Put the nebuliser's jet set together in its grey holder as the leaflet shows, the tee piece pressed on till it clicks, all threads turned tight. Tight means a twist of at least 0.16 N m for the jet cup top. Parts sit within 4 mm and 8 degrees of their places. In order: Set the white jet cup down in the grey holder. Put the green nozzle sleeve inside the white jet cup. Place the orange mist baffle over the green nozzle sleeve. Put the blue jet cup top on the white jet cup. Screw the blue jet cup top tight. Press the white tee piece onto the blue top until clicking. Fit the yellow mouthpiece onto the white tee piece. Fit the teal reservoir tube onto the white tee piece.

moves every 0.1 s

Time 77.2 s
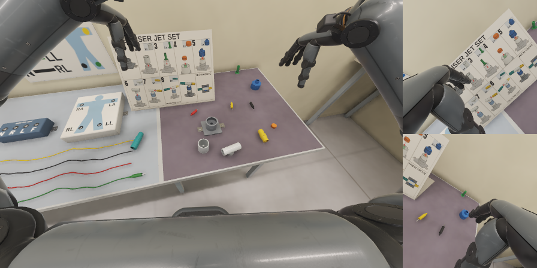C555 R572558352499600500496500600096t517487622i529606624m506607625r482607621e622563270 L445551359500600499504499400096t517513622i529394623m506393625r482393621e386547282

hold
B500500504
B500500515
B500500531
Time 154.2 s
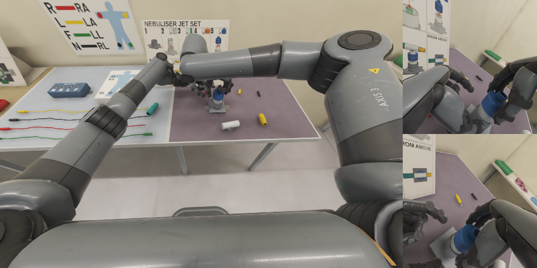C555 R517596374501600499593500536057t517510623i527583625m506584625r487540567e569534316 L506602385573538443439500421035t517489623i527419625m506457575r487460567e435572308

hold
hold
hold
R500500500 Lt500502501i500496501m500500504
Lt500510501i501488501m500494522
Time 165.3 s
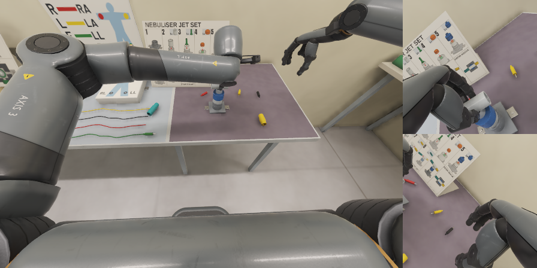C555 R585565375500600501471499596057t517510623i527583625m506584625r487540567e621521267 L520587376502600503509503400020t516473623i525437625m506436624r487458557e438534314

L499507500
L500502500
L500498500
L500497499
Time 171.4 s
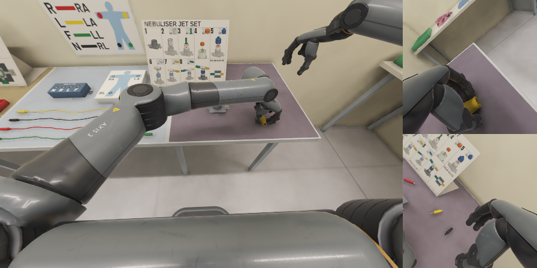C555 R585565375500600500471500596057t517510623i527583625m506584625r487540567e620521265 L570616350500600500400500494037t517480624i526427625m506426624r487460567e467556310

L500502500500501500500t500496500i500505500m500505500
Lt500496500i500505500m500505500
Lt500496500m500505500
Lt500496500i500505500m500505500
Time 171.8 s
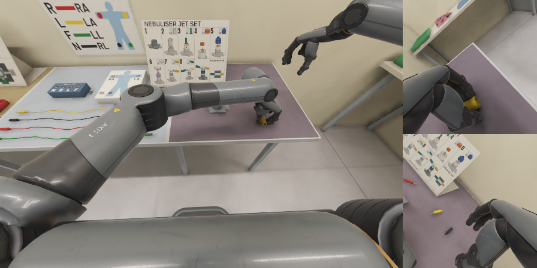C555 R585565375500600500471500596057t517510623i527583625m506584625r487540567e620521265 L570616350500600500400500495026t517475624i525432625m506433624r487460567e468557310

Lt500496500i500505500m500505500
Lt500496500i500505500m500505500
Lt500496500i500505500m500505500
Lt500498500i500501500m500501500
Lt500494498i500502499m500502499r500500498
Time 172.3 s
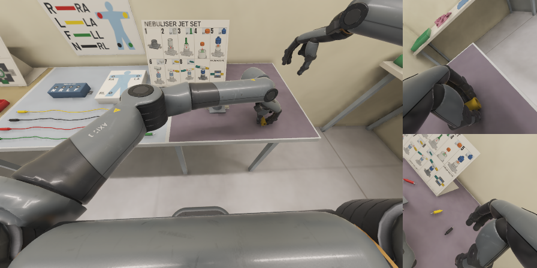C555 R585565375500600500471500596057t517510623i527583625m506584625r487540567e620521265 L570616350500600500400500495020t517473624i525436625m506437625r487460567e468557310

Lt501491497m500502498r500500497
Li500503499m500503498
Lt500492498i500505499m500505498r500500497
L500498499r500500497
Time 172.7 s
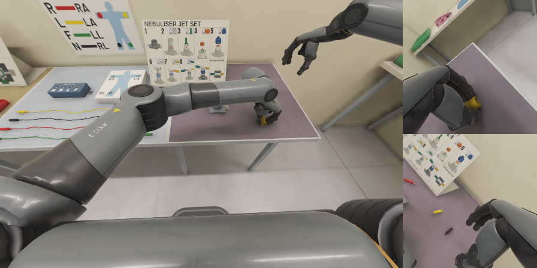C555 R585565375500600500471500596057t517510623i527583625m506584625r487540567e620521265 L570616350500600500400500495019t517472623i525436625m506436624r487459564e468557310

L500489500500499500500r500500497e499491502
L499479501500497500500t501492499r500500497
L496475505500492501500
L492477509499485503500r500499497
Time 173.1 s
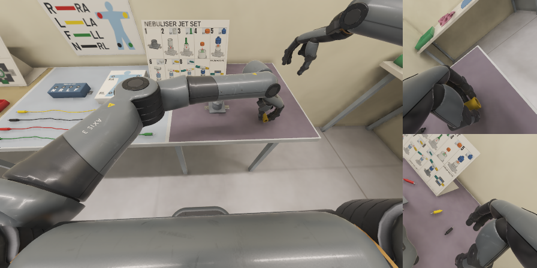C555 R585565375500600500471499596057t517510623i527583625m506584625r487540567e620521265 L569609351499600500401499489019t517472624i525437625m506436624r487459560e466552311

L488479514498477504500
L486481518498471505500
L485482520497468505500r500499498e496477500
L483481521496466504500e500477500
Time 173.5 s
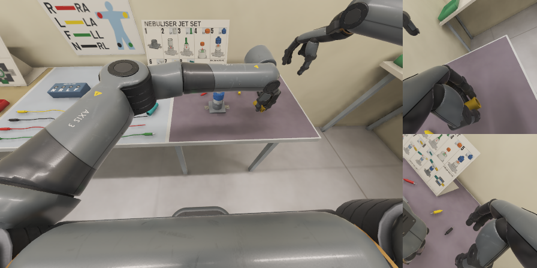C555 R585565375500600500471500596057t517510623i527583625m506584625r487540567e620521265 L563600358494600495413492451019t517472624i525437625m506436624r487458557e463543312

L482480522495465504500
L482479523495464504500
L482481522495464503500
L482480522495465502500
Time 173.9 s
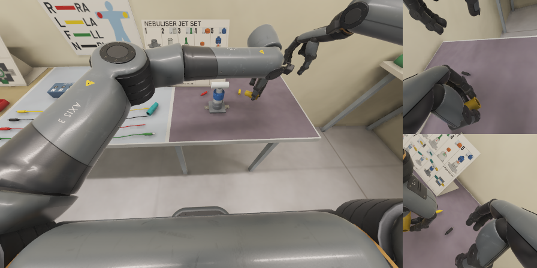C555 R585565375500600500471500596057t517510623i527583625m506584625r487540567e620521265 L555592367494598483450483415019t517472624i525437625m506436624r486458556e466536311

L483482521494468501500
L483485518495471501500e514491495
L480490514496477501500e503491497
L477496510497484500500
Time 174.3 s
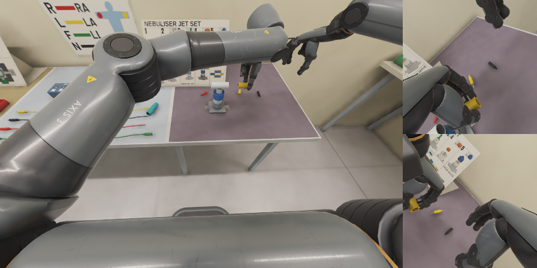C555 R585565375500600500471499596057t517510623i527583625m506584625r487540567e620521265 L548585375502597475490475404019t517472624i525437625m506436624r486458556e469533309

L478501505499491500500
L481504502
L489503500500499501500
hold
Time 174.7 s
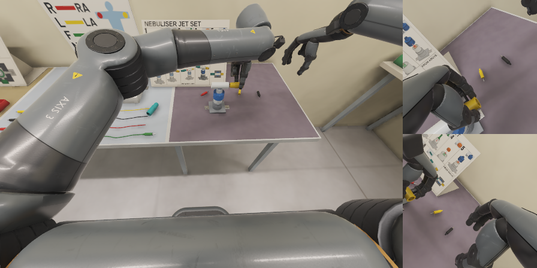C555 R585565375500600500471500596057t517510623i527583625m506584625r487540567e621521265 L540586376505597474499474403019t517472624i525437625m506436624r486458556e463532311

hold
hold
L498500501500500499500
L497500502500500498500
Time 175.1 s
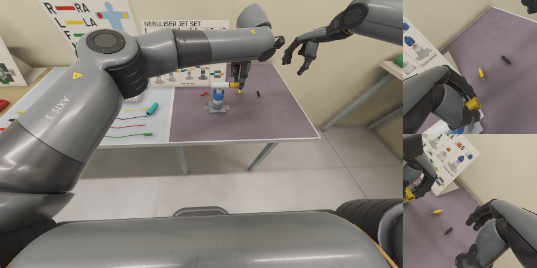C555 R585565375500600500471500596057t517510623i527583625m506584625r487540567e620521265 L540586376505597474499474403019t517472624i525437625m506436624r486458556e462532311

L494500502500500498500
L491500500
hold
hold
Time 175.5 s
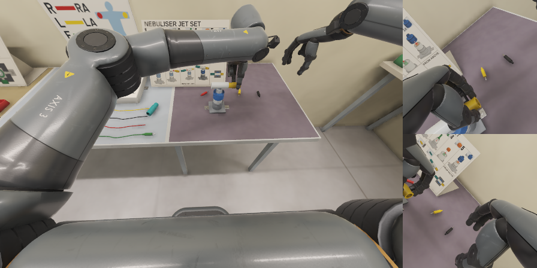C555 R585565375500600500471500596057t517510623i527583625m506584625r487540567e621521265 L537587376506596474498474403019t517472624i525437625m506436624r486458556e459532312

L500500500
hold
L499500500
L495500500500499500500
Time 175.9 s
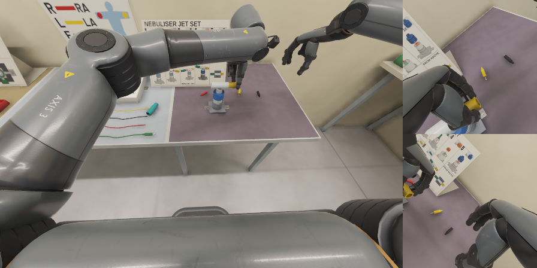C555 R585565375500600500471500596057t517510623i527583625m506584625r487540567e620521265 L537587376506596474498474403019t517472624i525437625m506436624r486458556e458532312

L490499501500498500500
L488499501
L489499501500499500500
L494500500500499500500
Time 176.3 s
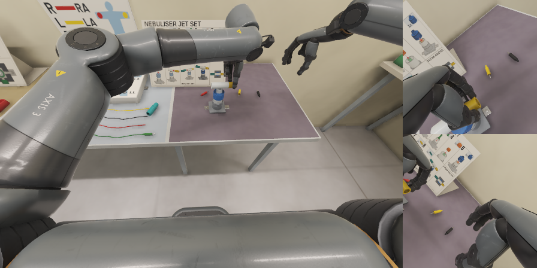C555 R585565375500600500471500596057t517510623i527583625m506584625r487540567e621521265 L533587377507596474500474403019t517472624i525437625m506436624r486458556e454532312

hold
hold
Lt501493498i500503499m500503499
Lt500498500i500501500m500501500
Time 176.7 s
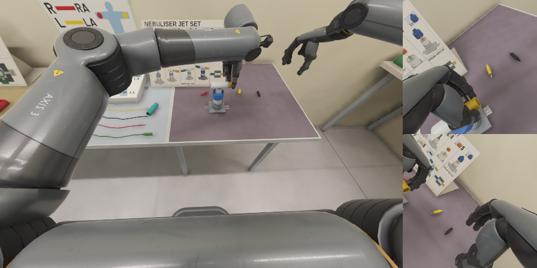C555 R585565375500600500471500596057t517510623i527583625m506584625r487540567e620521265 L533587377507596474501474403019t517472624i525436625m506436624r486458556e454532312

Lt500501500i500499500m500499500
Lt500501500i500499500m500499500
Lt500502500i500498500m500498500
Lt500502500i500497500m500497500
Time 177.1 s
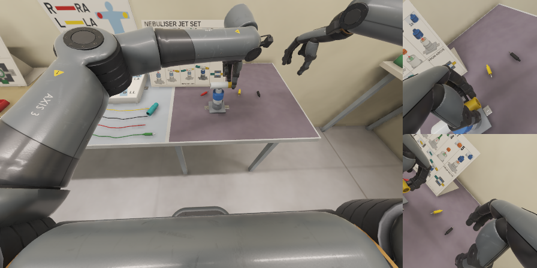C555 R585565375500600500471500596057t517510623i527583625m506584625r487540567e620521265 L533587377507596474501474403023t517474624i525435625m506435625r486458556e454532312

Lt500505500i501494500m500495500r500501502
Lt500503500m500495500r500501505
Lr500500506
Lr500501506
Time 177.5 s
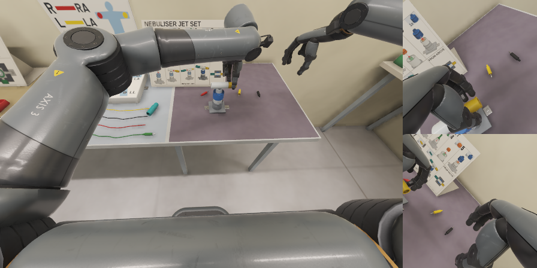C555 R585565375500600500471500596057t517510623i527583625m506584625r487540567e620521265 L533587377507596474501474403032t517478624i526429625m506429625r487459561e454532312

Lr500501505
Lr500501504
hold
hold
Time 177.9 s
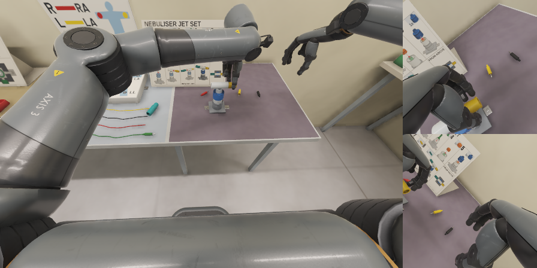C555 R585565375500600500471500596057t517510623i527583625m506584625r487540567e620521265 L533587377507596474501474403032t517478624i526429625m506429625r487460566e454532312

L499489503t500504500i500495500m500495500
L496479505t500510500i501490500m500489500
L489475505501497500500t500512500i501488500m500488500e495486498
L479479503501493500500e485485498
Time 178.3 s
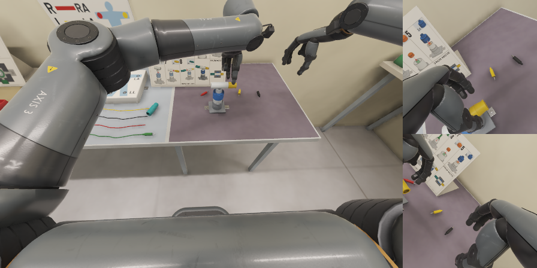C555 R585565375500600500471500596057t517510623i527583625m506584625r487540567e620521265 L530580378507597475502475403050t517486624i527420625m506419625r487460566e453529312

L465488499503488501500m500496500e470488499
L453499495504483501500e456491497
L444505493504480502500e453491494
L438508492504478503500
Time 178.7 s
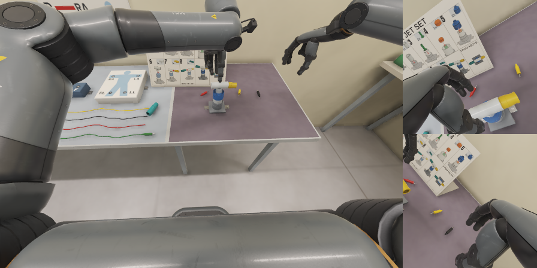C555 R585565375500600500471500596057t517510623i527583625m506584625r487540567e621521265 L512578377511598482525480405058t517490624i527416625m506416625r487460566e437524310

L438510492504478503500
L438513492503478503500
L439517492503478504500e466498487
L440521492503478505500
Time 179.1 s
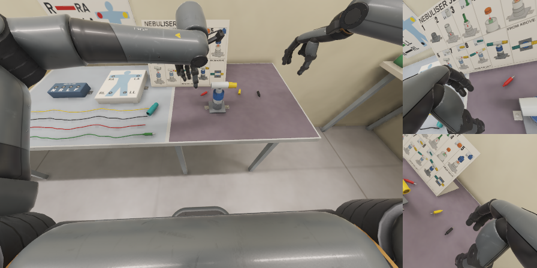C555 R585565375500600500471500596057t517510623i527583625m506584625r487540567e621521265 L485583374511599492555487418058t517490624i527416625m506416625r487460566e419523305

L442524492502478504500
L443527492502479504500
L444529493502480505500e478508489
L446530494501480505500e483507491
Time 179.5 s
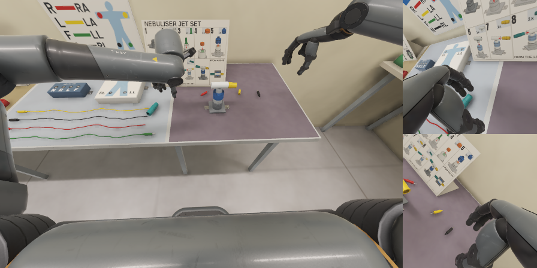C555 R585565375500600500471500596057t517510623i527583625m506584625r487540567e621521265 L461594370506600498579494439058t517490624i527416625m506416625r487460566e408526300

L452527494501482504500e485508492
L459523494501485504500e489507494
L469517496500489503500e492507496
L479512498500492502500e495506498
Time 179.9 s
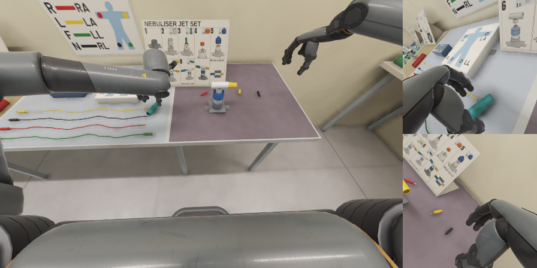C555 R585565375500600500471500596057t517510623i527583625m506584625r487540567e621521265 L443604368501600500591499458058t517490624i527416625m506416625r487460566e402529297

L489506499
hold
hold
hold
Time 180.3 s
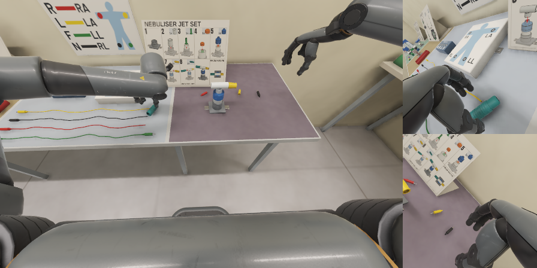C555 R585566375500600500471500596057t517510623i527583625m506584625r487540567e621521265 L440606367500600500592500461058t517490624i527416625m506416625r487460566e401530297

hold
L500511500500498500500t500497500i500502500m500503500
L500521500500496500500t500495500i500505500m500505500
L500525500500496500500m500505500
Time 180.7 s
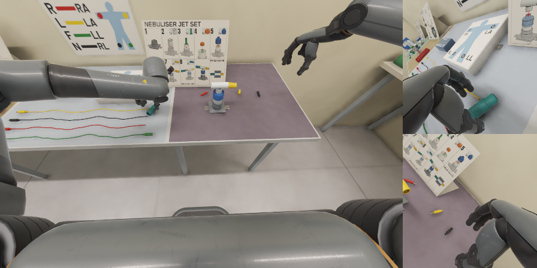C555 R585566375500600500471499596057t517510623i527583625m506584625r487540567e620521266 L440611367500600500593500464054t517488624i527418625m506418625r487460566e402533298

L500521500t500499500i500501500m500501500
L500513499500500500500t500495499i500502499m500503499r500500499
Lt500500499i500501500m500501500r500500501
Lt500496500i500503500m500503500r500500499
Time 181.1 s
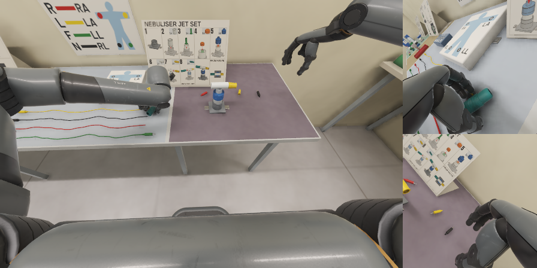C555 R585566375500600500471500596057t517510623i527583625m506584625r487540567e621521265 L440617367500600500594500465047t517484624i526421624m506421624r487460566e403536299

Lt500501500i500500501m500500501r500500501
Lt500498500i500502500m500502500
Lt500496500i500505500m500505500
hold
Lt500496500i499505500m500505500
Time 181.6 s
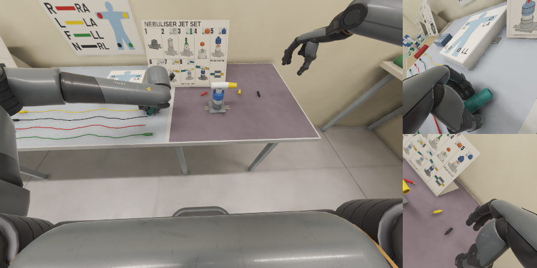C555 R585566375500600500471500596057t517510623i527583625m506584625r487540567e621521265 L440617367500600500594500465038t517481623i526426625m506426625r487460567e403536299

Lt500496500i499505500m500505500
Li499506500m500505500
Lt500496500i499506500m500505500
Lt500496500i499506500m500505500
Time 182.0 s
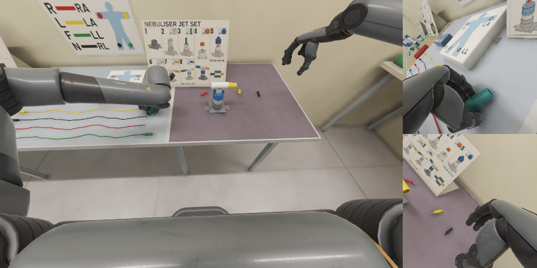C555 R585566375500600500471500596057t517510623i527583625m506584625r487540567e621521265 L440617367500600500594500465028t517477623i525433625m506432625r487460567e403536299

Lt500496500i499506500m500505500
Lt500496500i499506500m500505500
Lt500501500i500501500m500506500
Lt500497499i500503499m500501499
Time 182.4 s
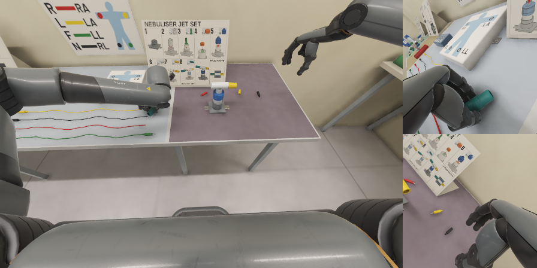C555 R585566375500600500471500596057t517510623i527583625m506584625r487540567e621521265 L440616367500600500594500465021t517475624i525437625m506437625r487460567e403536299

Lt501492498i500504498m500502498r500500498
Lt501490498r500500497
Li500504499m500503499
Li500505499r500500497
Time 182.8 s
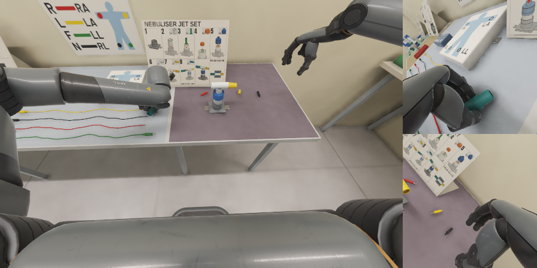C555 R585566375500600500471500596057t517510623i527583625m506584625r487540567e620521265 L440617367500600500594500465020t517474623i525437625m506437624r487460564e403536299

Lr500500497
L500497500r500500497
L501487500
L505478501499503498500r500500497e498488496
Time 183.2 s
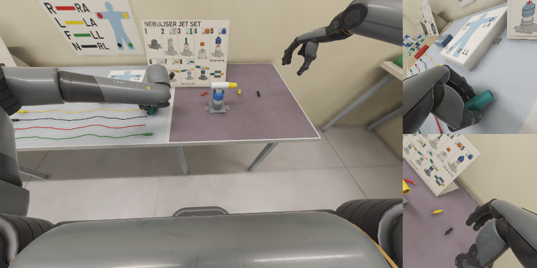C555 R585566375500600500471500596057t517510623i527583625m506584625r487540567e621521265 L440614367500600500594500465020t517474623i525437625m506437625r487460561e403535299

L514474502498510494500e497484494
L524473504496517491500e496488494
L533475506493523488500r500499498e499491497
L539479507490528486500
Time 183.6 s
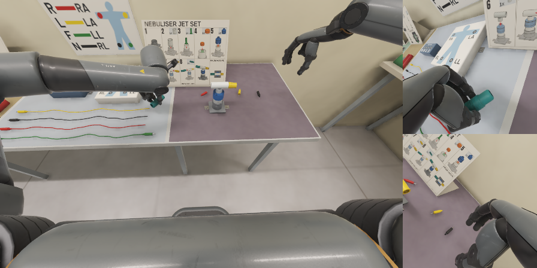C555 R585565375500600500471499596057t517510623i527583625m506584625r487540567e620521266 L450603369512599492583486445020t517474623i525437625m506437625r487459558e402529297

L544479509488530486500
L546478509486531487500r500499499
L547478509484531489500
R500500500 L546479510484530491500
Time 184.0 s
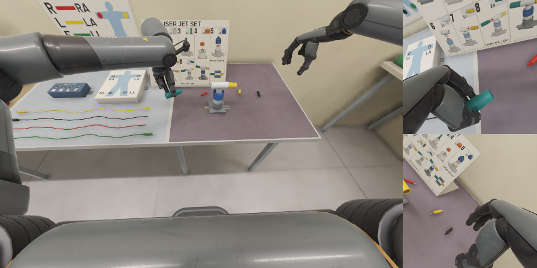C555 R585565375500600500471500596057t517510623i527583625m506584625r487540567e621521266 L470594372521591465546459421020t517474623i525437625m506437625r487458557e410529302

L546480510484529492500
L544483508484527494500
L541490505488521497500
L537496504492514498500e550504511
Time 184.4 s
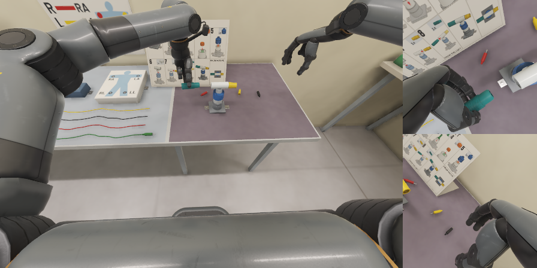C555 R585565374500600500471500596057t517510623i527583625m506584625r487540567e620521265 L488587375510579439511439422020t517474623i525437625m506437625r486458557e431532311

L528502502496507499500
L518504501
L507503500
L501501500501500500500
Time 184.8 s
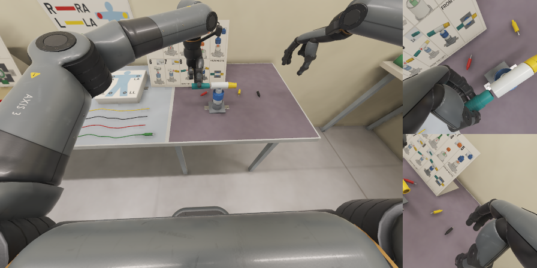C555 R585566375500600500471500596057t517510623i527583625m506584625r487540567e620521265 L497587375507576436505436424020t517474623i525437625m506437625r486458557e442534313

hold
hold
L501499501500500499500
L503499501
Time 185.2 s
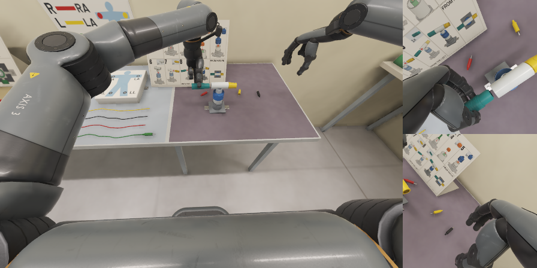C555 R585566375500600500471500596057t517510623i527583625m506584625r487540567e620521265 L497588376507577436505436423020t517474623i525437625m506437625r486458557e442534313

L507499501
L509499500
L507500500
hold
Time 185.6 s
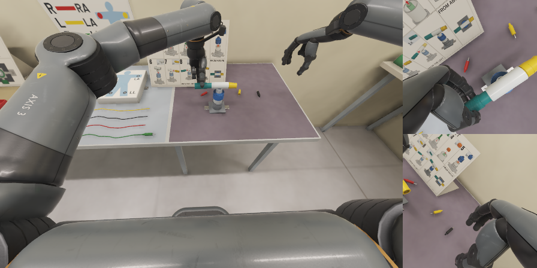C555 R585566375500600500471500596057t517510623i527583625m506584625r487540567e620521265 L500587376507577436504436423020t517474623i525437625m506437625r486458557e445534313

hold
hold
L503500500
L508500500
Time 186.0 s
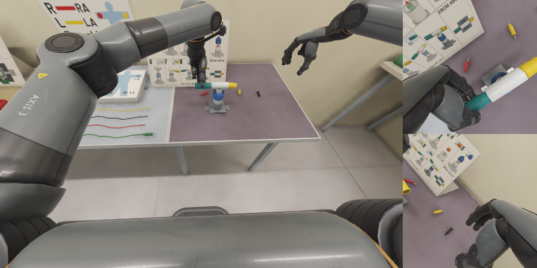C555 R585565375500600500471500596057t517510623i527583625m506584625r487540567e621521265 L501587376507577436505436423020t517474623i525437625m506437625r486458557e446534313

L510499500500501500500
L509499500
L505500500
hold
